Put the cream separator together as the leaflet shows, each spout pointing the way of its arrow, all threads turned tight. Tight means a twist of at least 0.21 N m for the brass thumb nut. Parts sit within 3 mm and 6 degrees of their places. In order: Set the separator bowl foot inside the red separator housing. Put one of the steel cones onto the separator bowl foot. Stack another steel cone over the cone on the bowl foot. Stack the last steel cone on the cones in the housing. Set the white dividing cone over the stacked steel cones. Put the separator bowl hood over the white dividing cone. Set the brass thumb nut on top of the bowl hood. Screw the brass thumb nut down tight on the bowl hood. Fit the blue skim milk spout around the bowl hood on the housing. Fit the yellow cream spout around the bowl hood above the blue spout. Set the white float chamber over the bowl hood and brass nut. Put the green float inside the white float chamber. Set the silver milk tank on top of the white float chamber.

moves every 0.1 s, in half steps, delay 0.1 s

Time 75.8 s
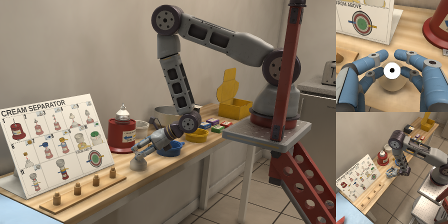C515 R482644624424561520526501597008t518487644i518511643m482522646r482478646e502515619

R500476500m500497501r500503501
R498452504
R489426517500504500500i500503501
R479410532500506500500m500495499r500505499
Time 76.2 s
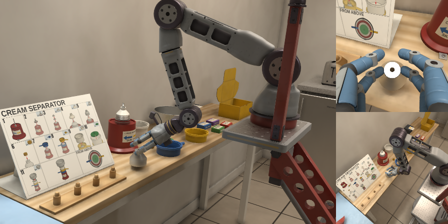C515 R481637625424561520526500597023t518480646i518519646m482523648r482477648e504509619

R468410545500508500500m500494498
R463418559500510498500r500506498
R460422569500512500500m500493498
R462424571500512500500m500493498r500507498
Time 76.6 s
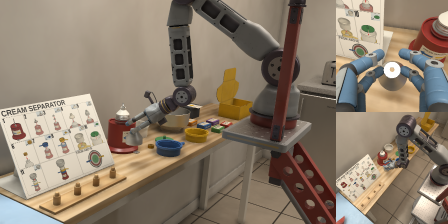C515 R474619635426562525532500595024t518480646i518520647m482523648r482478648e515488621

R462426573500512500500r500507498
R464426573500512500500m500492497r500507497
R468426576500512500500r500508497
R469426578500510500500m500491497
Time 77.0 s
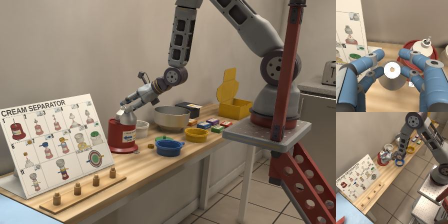C515 R467603651428562532540501591024t518480646i518520647m482522647r482478647e529473624

R471428580502510500500r500509498
R473430580502512500500m500491497
R477438582500512500500m500490497r500509497
R479454581500512500500r500510497
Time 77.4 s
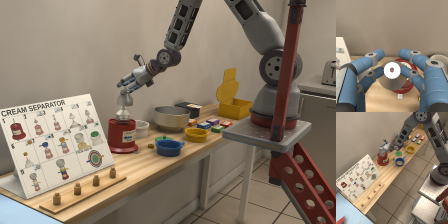C515 R461588668431561538548500588024t518480646i518520647m482522647r482478647e539465625

R487496557500508500500m500490497
R494530526m500489497r500510497
R497530510r500511497
Rm500488496
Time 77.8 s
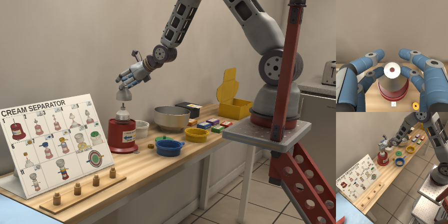C515 R458589679433562540551500586024t518480646i518520647m482522647r482478647e540466630

hold
Rr500512497
Rm500487496
hold
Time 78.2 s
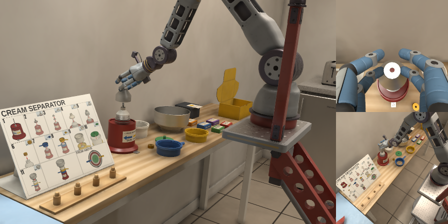C515 R458589679432562540551500586024t518480646i518520647m482522647r482478647e539467630

Rr500513496
hold
Rm500486496
Rr500514496
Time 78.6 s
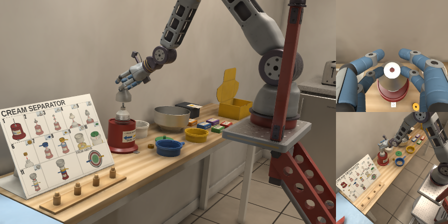C515 R458589679432562540551500586024t518480646i518520647m482522647r482478647e539467630

hold
Rm500485495r500514495
Rr500515495
R502512500
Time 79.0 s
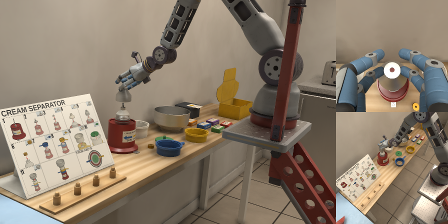C515 R458589679432562540551500586024t518480646i518520647m482522647r482478647e539467630

R504530498
R502548498m500484495r500515495
R500560498
R500564500r500516495
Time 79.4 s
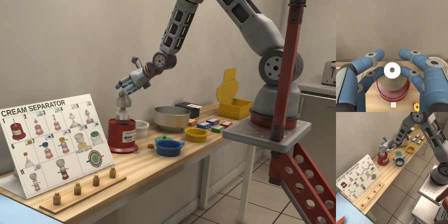C515 R459596679432562540551500586024t518480646i518520647m482522647r482479647e536470632

R500560500m500483494
R500550500
R500536500
R502520500m500482494r500517494
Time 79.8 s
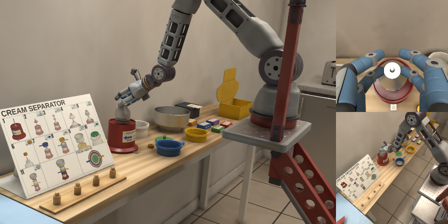C515 R459608679432562540551500586024t518480646i518520647m482522647r482479647e529479636

R502508500
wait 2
Rt500498500i500502500m500483494r500516494
Rt500494500i500506500m500487494r500512495
Rt500491500i500509500m500492495r500507495
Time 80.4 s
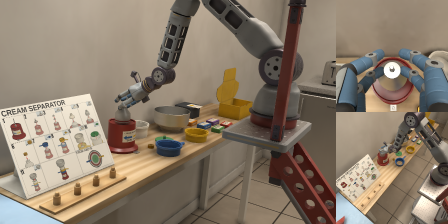C515 R459610679432561541551500586024t518480647i518520647m482521647r482478647e528482637

Rt500490500i500511500m500497496r500503496
Rm500499497r500501497
Rm500500498r500500498
Rm500502500r500498500
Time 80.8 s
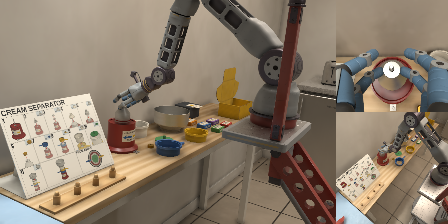C515 R459610679432561541552500586045t518469647i518530647m482522644r482477644e528482637

Rm500503501r500497501
Rm500505501r500496501
Rm500507502r500494502
Rm500507502r500494502
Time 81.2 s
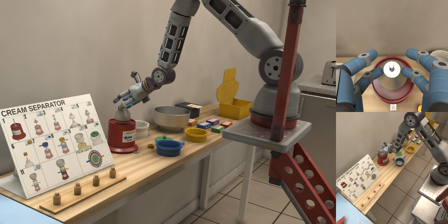C515 R459610679432562540551500586048t518468647i518532647m482526645r482474645e528482637

hold
hold
R517500489499500494500t500503500i500496500m500497500r500503500
R538498477495498486500t500505500i500495500m500495500r500505500
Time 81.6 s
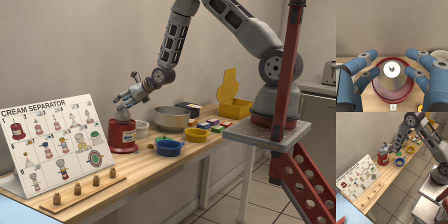C515 R459610678433562540551500586048t518468647i518532647m482531646r482469647e528482637

R559500467492496477500t500505500i500495500
R569504466488496471500t500505500i500495500m500495500r500505500
R571514472487496467500t500503499i500495499m500496499r500504499
R566524483487496467500t500510497i500486496m500486496r500514496
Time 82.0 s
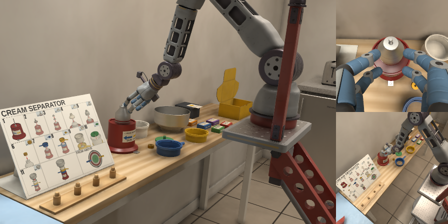C515 R472611671444575534549497587036t518474647i518526647m482526646r482474646e533475634

R556536501485498467500t500501500i500498500m500499500r500501500
R549544516483500466500t500504500i500494499m500494499r500506499
R541558534483502466500t500496502i500505502m500505502r500494502
R534568547483502466500t500498501
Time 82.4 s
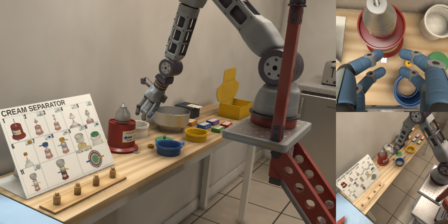C515 R484620672463590524547495588025t518479646i518520645m482520645r482481645e535474637

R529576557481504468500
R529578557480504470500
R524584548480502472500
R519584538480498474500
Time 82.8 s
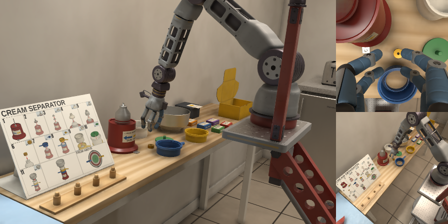C515 R492636683485598512548497588031t518476647i518523647m482523646r482476646e532486649

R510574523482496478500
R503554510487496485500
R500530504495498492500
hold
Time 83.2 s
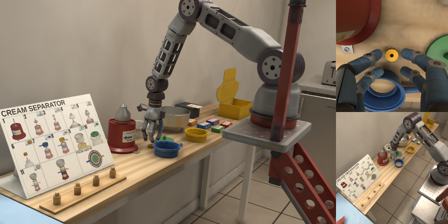C515 R494650687499600500545500589031t518476647i518523647m482523646r482476646e528502657

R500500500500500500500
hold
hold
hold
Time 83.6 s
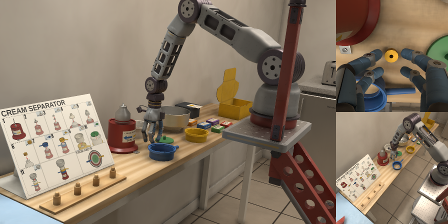C515 R494651687500600500545500589031t518476647i518523647m482523646r482476646e527504658

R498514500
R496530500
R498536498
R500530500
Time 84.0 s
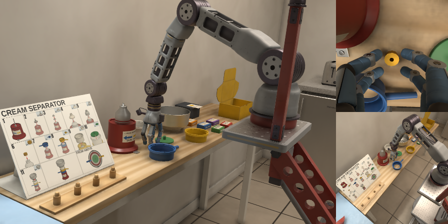C515 R493655687500600500545500589031t518476647i518523647m482523646r482476646e526506658

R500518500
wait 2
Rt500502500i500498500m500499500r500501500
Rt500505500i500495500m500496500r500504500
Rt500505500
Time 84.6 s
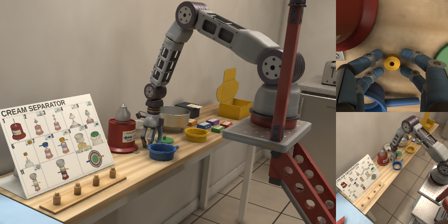C515 R493658687500600500545500589031t518477647i518523647m482523646r482476646e525510659

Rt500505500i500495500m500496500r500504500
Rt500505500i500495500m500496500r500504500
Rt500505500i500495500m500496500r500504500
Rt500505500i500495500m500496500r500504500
